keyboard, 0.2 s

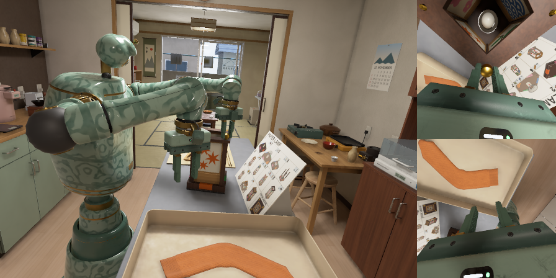R -39 285 573, 0 100 0, -85 0 -53, 40. L 101 287 987, -1 100 -1, 89 2 46, 24. Base. Camera 1405, 2 30 95, 100 -7 0

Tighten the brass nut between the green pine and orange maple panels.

L> e23 x10
